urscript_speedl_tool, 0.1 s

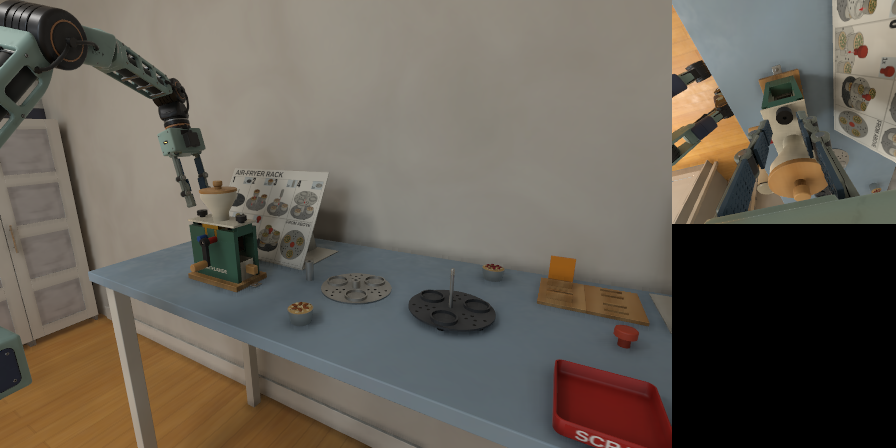R -378 154 936, 22 97 -13, 52 0 85, 40. Base. Camera 373, -1 25 97, 100 2 0

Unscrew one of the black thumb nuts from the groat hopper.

speedl(in_tool([0.015, 0.005, 0.086, 0.00, 0.00, 0.03]), a=5)
rq_move(190)
set_base([0.000, 0.000, 0.00])
